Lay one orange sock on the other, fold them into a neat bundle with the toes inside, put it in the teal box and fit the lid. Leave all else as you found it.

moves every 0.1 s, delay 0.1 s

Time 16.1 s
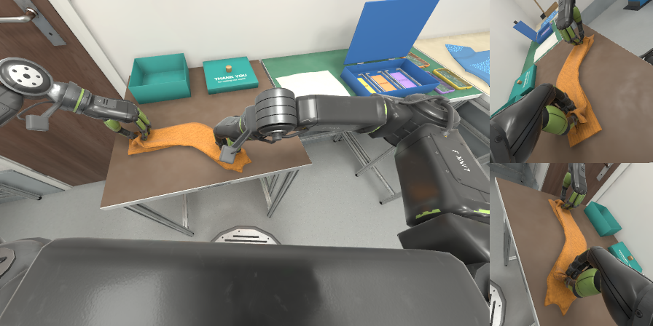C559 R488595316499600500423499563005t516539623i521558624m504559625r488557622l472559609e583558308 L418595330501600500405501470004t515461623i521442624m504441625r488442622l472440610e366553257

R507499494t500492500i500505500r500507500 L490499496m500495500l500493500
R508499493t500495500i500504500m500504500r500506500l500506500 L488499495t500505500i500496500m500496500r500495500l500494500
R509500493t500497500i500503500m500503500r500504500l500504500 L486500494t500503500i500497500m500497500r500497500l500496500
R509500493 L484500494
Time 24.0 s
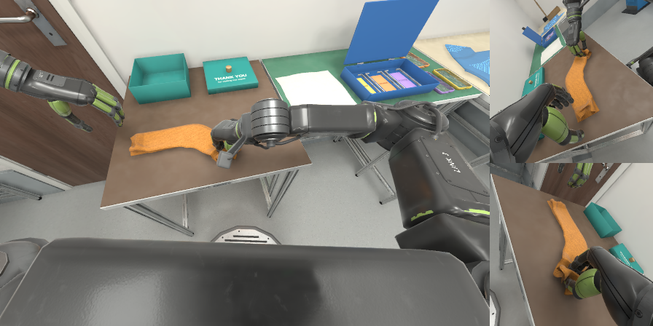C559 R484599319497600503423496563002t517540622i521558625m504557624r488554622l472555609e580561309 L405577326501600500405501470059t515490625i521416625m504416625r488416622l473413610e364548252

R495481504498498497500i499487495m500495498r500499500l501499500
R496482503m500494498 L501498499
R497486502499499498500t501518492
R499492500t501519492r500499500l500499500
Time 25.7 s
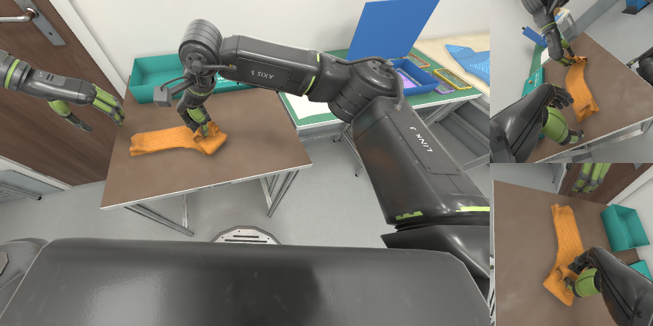C559 R468589330527595485418531547002t517540623i522558626m504556625r488551622l472553609e550546315 L405577326501600500405501470059t515490625i521416625m504416625r488416622l473413610e365548252

R494509503502499503500t499502499i499497499m500501500r500507500l499506500e497500500
R496505503504499507500t498494501i499502500m500504500r500508500l500509500e505504501
R496504502505500509500t498491501i500505500m500506500r500509500l500509500e510506501
R495503502505500510500t498489501i500507500m500508500r500508500l500508500
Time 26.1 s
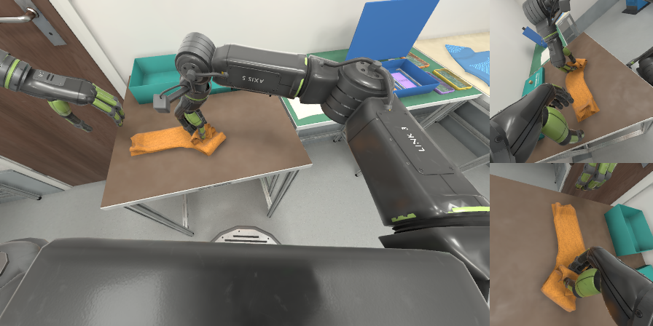C559 R465594332524596487416528546005t517538624i521558626m504558625r488557622l472558609e548547315 L405578326501600500405501470059t515490625i521416625m504416625r488416622l473413610e365548252

R493501503505500510500m500505500r500506500l500506500
R491499504506500511500t500495500i500505500m500504500r500506500l500506500
R490499505506500511500t500496500i500504500m500504500r500505500l500506500
R488498506506500510500r500504500
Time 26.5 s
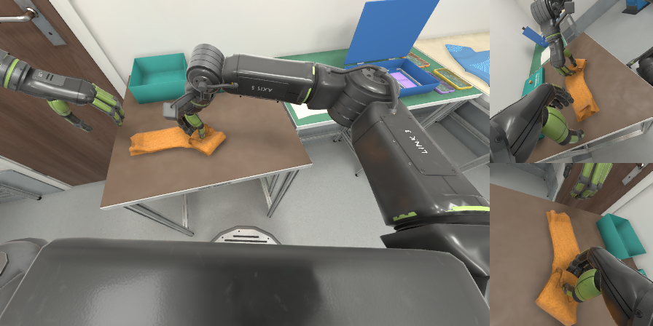C559 R461595334510599495413511547023t515528624i521565626m504565625r488565622l472567609e552550315 L405577326501600500405501470059t515490625i521416625m504416625r488416622l473413610e365548252

R486498507505500509500i500502500
R484498508504500508500t500499500
R484496509503500507500r500501500
R487488507503500505500
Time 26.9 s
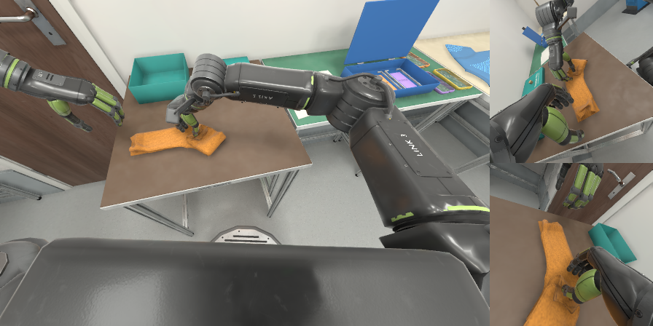C559 R454595338497600502412496548029t515525624i521569626m504569625r488569622l472571609e552553315 L405577326501600500405501470059t515490625i521416625m504416625r488416622l473413610e365548252

R492479504502501503500t500497500i500503500m500503500r500503500l500503500 Lt500505500i500494500m500494500r500494500l500495499
R502473502r500502500 L503501500t500507500i500493500m500493500r500493500l500494498
R514472503500502500500i500502500 L505503500
R530477507500504500500 L506503500500501500500
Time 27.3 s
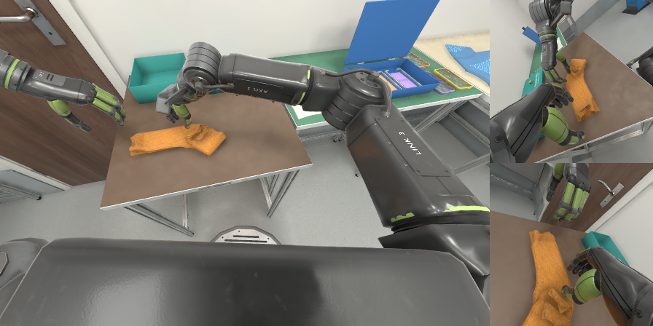C559 R450587340492600505413491548033t515523624i521571626m504571625r488571622l472574609e550550315 L405578326501600500405501470067t515494625i521412625m504412626r488411622l473409608e365549252

R544484510499506499500 L505502500l499497499
R551488512499507498500 L505502500501500499500
R553489512499507498500 L505502500501500499500
R552490512499507498500 L505503500
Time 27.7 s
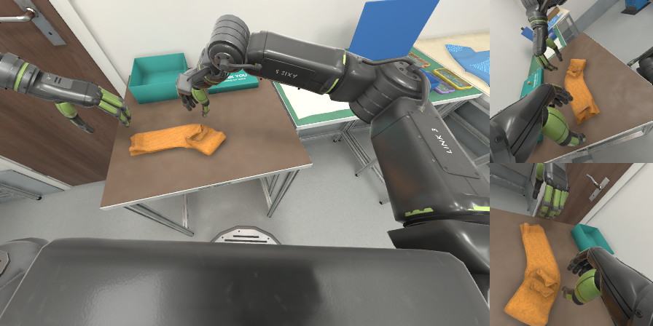C559 R466580344494600505417492555034t515522624i521571626m504572625r488572622l472574609e564546314 L407579326502600501404502471072t515497625i521410625m504410625r488409622l473409609e365549252

R552491512498508498500 L506504500500501500500
R552490512498508498500 L506504500500501499500
R553490512499507498500 L506504500
R553490512499507498500 L506504500500501499500
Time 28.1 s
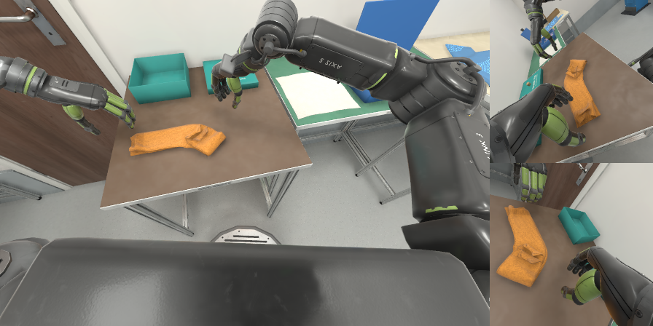C559 R489576350496600503424495564034t515522624i521571626m504572625r488572622l472574609e580544310 L409581327503600501404503472072t515497625i521410625m504410625r488409622l473409608e365549253

R552490512498507498500 L506504501
R550490512498507499500 L506504501
R548491511499507499500 L505503500501501500500
R538492509499505498500 L504502500
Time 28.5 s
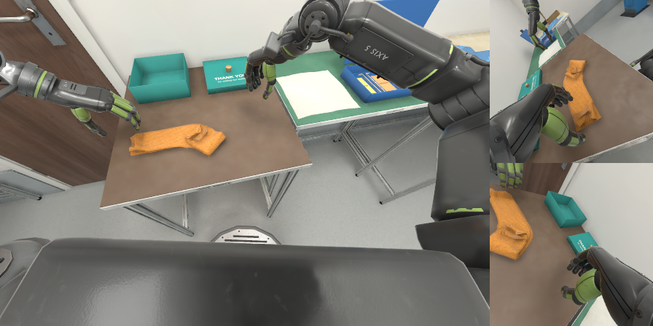C559 R511572355499600501431498572034t515522624i521571626m504572625r488572622l472574609e594543303 L411584327504600501404504473072t515497625i521410625m504410625r488409622l473409608e365550254

R526494506499504499500 L503501500
R513496502 L502501500500500499500
R505498500
hold
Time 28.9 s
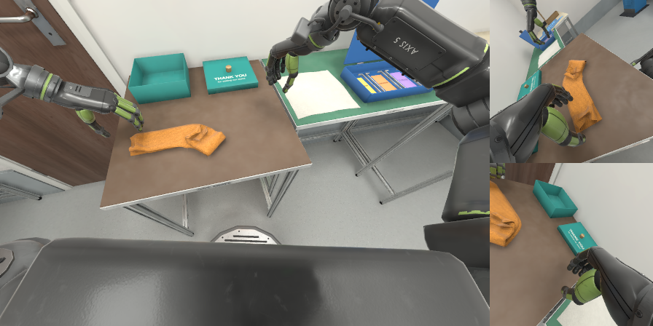C559 R523570358500600500435500576034t515522624i521571626m504572625r488572622l472574609e599542299 L412585328505600501404505474072t515497625i521410625m504410625r488409622l473409608e365550254

hold
L503506498
L505515498500500501500
L505519498500501501500
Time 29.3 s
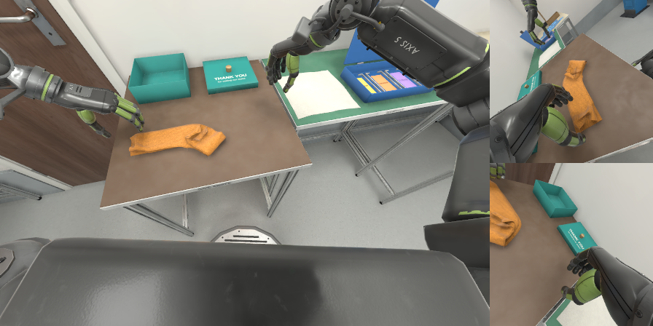C559 R523570358500600500435500576034t515522624i521571626m504572625r488572622l472574609e599542299 L413586328505600501404505473072t515497625i521410625m504410625r488409622l473409608e365551254

L504518499
L503515499
L502513499
L501511499
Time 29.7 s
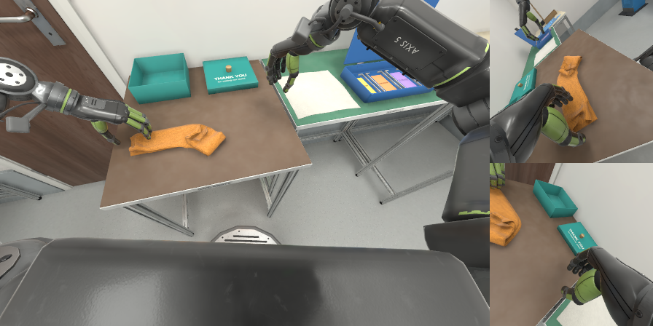C559 R523570358500600500435500576034t515522624i521571626m504572625r488572622l472574609e599542299 L414594328504600501403504474072t515497625i521410625m504410625r488409622l473409608e365551253

L500510499
L500506499
hold
hold
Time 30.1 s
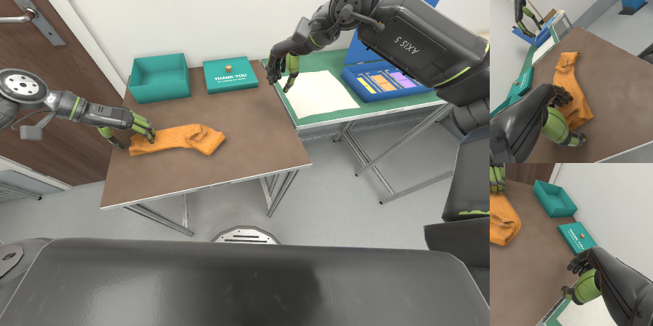C559 R523570358500600500435500576034t515522624i521571626m504572625r488572622l472574609e599542299 L414599328504600501403505474073t515497625i521410625m504409625r488409622l473409608e365552253

hold
L501500499
L501501499
L501502499
L501502499
hold
Lm500499500
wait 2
Li500499500
hold
L502503499t500497500i500502500m500501500r500506500l500504501
L503502500t501489500i500506500m500503500
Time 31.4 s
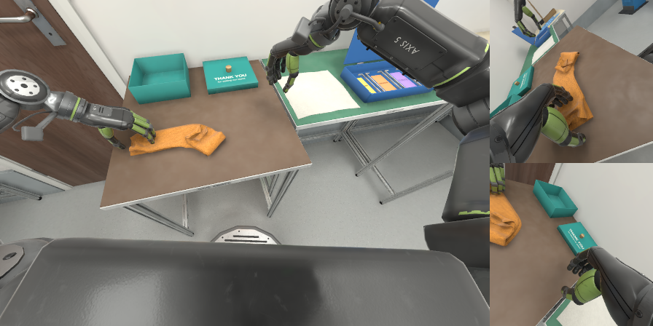C559 R523570358500600500435500576034t515522624i521571626m504572625r488572622l472574609e599542300 L414599328504600502404504474073t515497624i521409625m504409625r488409622l473409608e365552253

L504502500t501482500i500509500m500505500l500503500
L504502500t501474498i500513500m500507500r500503500l499500499
L504503500t501480498i500511500m500507500r500505500l499501499
L504502500t500507500i501500500m500503501r500501500l499498498
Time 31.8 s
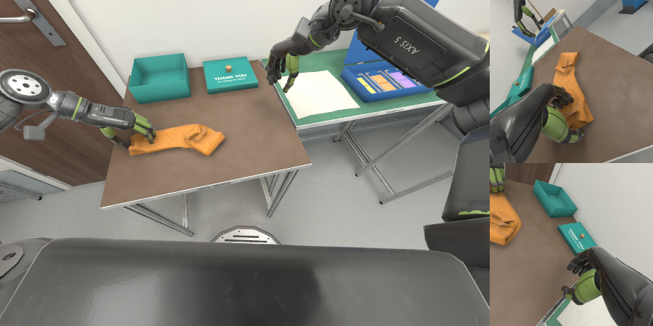C559 R523570358500600500435500576034t515522624i521571626m504572625r488572622l472574609e599542300 L415599328504600501403504474052t515483624i521417625m504414625r488415622l474417611e365552254

L503502500t499512501i500499500m500503501r500502500l499499498
L503502500i500499500l500503499
L503502500t500499500i500501500r500505500l500500499
L504502500t500489499i500506500m500502500r500506500l500504500
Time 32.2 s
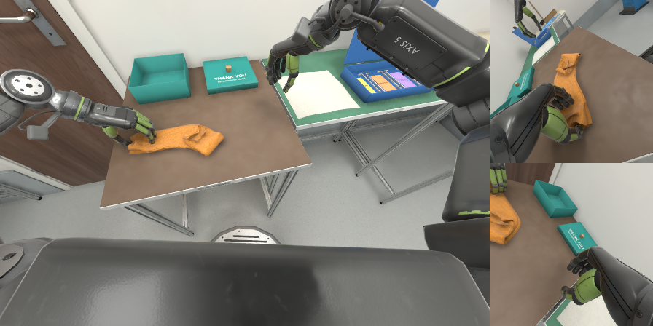C559 R523570358500600500435500576034t515522624i521571626m504572625r488572622l472574609e599542300 L416599328505600502404505474049t515484624i521420625m504420625r488418622l473418609e365553255

L504502500t501480497i500510499m500504499l500504500
L504502500t502475494i500513498m500506499r500504500l500505500
L504502500t501481495i500513498m500506499r500505500l500505500
L504502499i500510499m500506500r500506500l500506500
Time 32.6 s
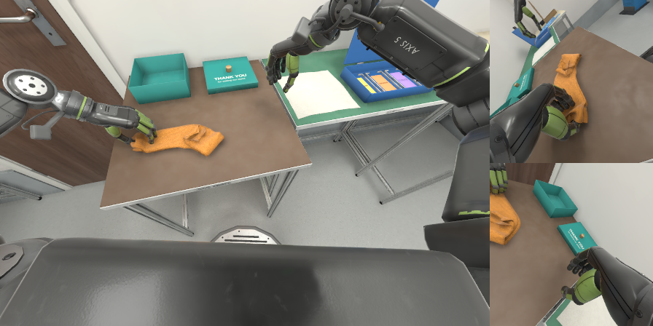C559 R523570358500600500435500576034t515522624i521571626m504572625r488572622l472574609e599542300 L418599329505600502404505474025t516466621i521428625m504425624r488424622l473423609e365553255

L503502499t500493499i500509499m500506500r500507500l500506500
L503502499t500498500i500505499r500506500l500506500
L503502500t500496500i500506499m500504500r500505500l500505500
L503502500t500499500i500504499r500504500l500504500
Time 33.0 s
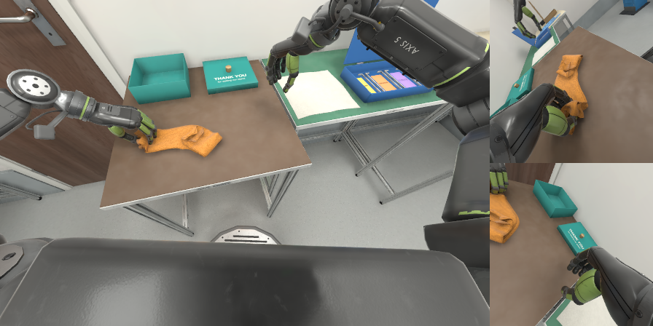C559 R523570358500600500435500576034t515522624i521571626m504572625r488572622l472574609e599542300 L419599329505600502404505474006t517456619i521437623m504433623r488433622l473431609e365554256

L503502499t500494498i499506499m500503500r500503500l500503500
L503502499t501493498i499507499m500503500r500503500l500503500
L504502500t501492497m500503500
L504503500t501490497i500508498m500503500r500502500l500502500
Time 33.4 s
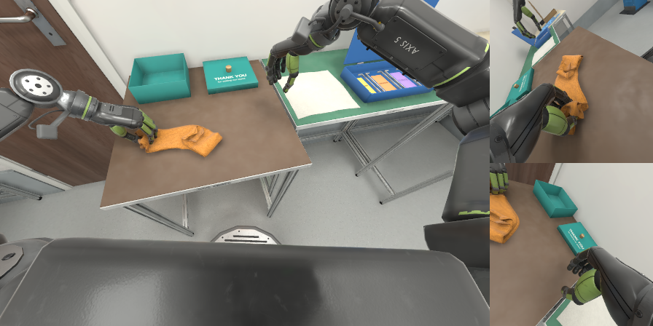C559 R523570358500600500435500576034t515522624i521571626m504572625r488572622l472574609e599542300 L420599329505600502404505474004t516456620i520439624m504436623r488437622l473435609e365554256

L504503500t501489496i500509498m500503500r500502500l500502500
L505502500m500503500r500502500
L505502500t501489495i500510497m500504499r500502500l500502500
L504503500t501488495r500502500l500502500
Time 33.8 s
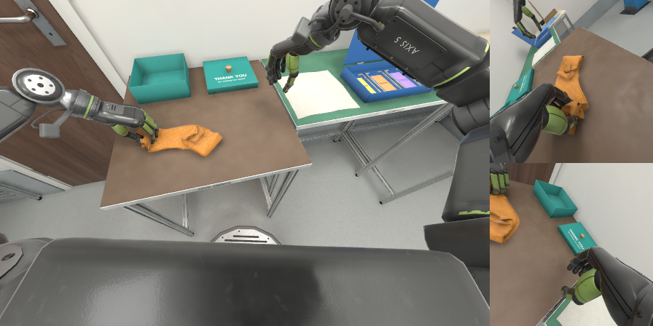C559 R523570358500600500435500576034t515522624i521571626m504572625r488572622l472574609e599542300 L421599330505600502404505474003t516456621i521439625m504438624r488439622l472437609e366555257

L504503499m500504499
L504502499t501487495i499510497
L504502499r500501500l500501500
hold
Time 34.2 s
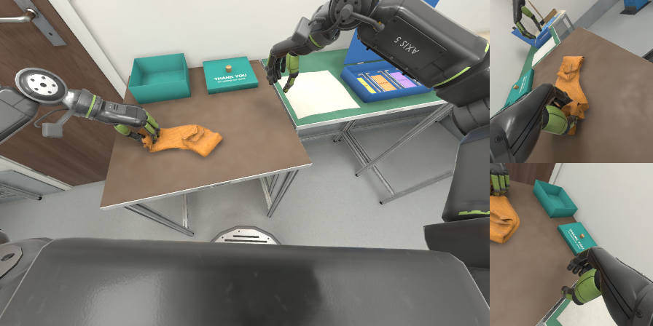C559 R523570358500600500435500576034t515522624i521571626m504572625r488572622l472574609e599542300 L422599330505600502404505474002t517456621i521439625m504439624r488441622l472439609e366555258

L502503499i500511496m500504499r500501500
Li500512496l500501500
Lt501487494
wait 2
L505491499499502502500
L510483499499504503500
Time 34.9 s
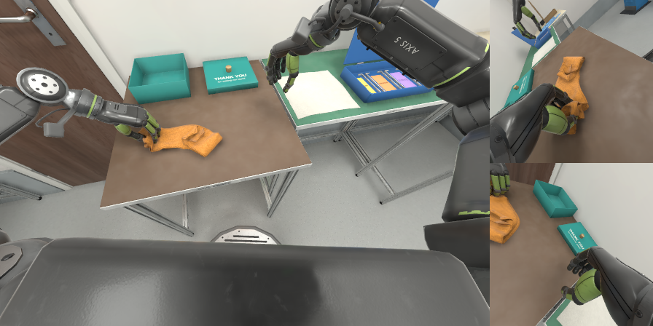C559 R523570358500600500435500576034t515522624i521571626m504572625r488572622l472574609e599542300 L423599330505600502404505474002t517456621i521439625m504439624r488442622l472441609e366555258

L514476500499505503500t501486494r500501500
L514472499499505503500m500504498
L512473499500504503500
L510479499500503502500m500505498
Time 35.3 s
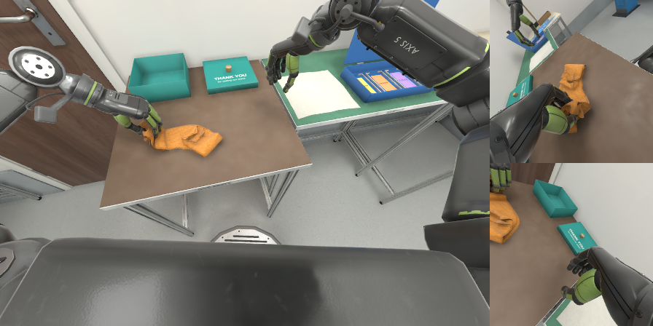C559 R523570358500600500435500576034t515522624i521571626m504572625r488572622l472574609e599542299 L427590330500600500402500480002t517456621i521439625m504439624r488443622l472441609e368556264

L506488499499502501500
L502494499
hold
hold
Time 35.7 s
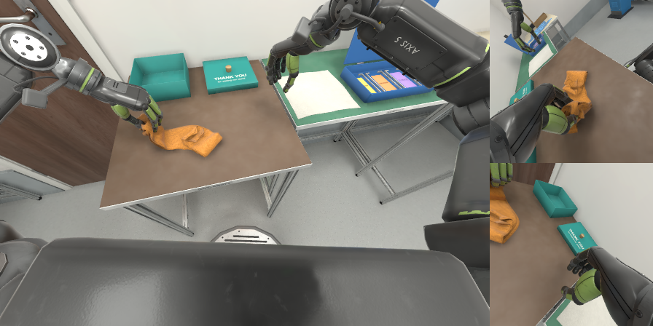C559 R523570358500600500435500576034t515522624i521571626m504572625r488572622l472574609e599542299 L429584330498600499401498483002t517456621i521439625m504439624r488443622l472441609e369556268

hold
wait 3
L509492499500504503500
L518484499500509505500
L526479500500513507500
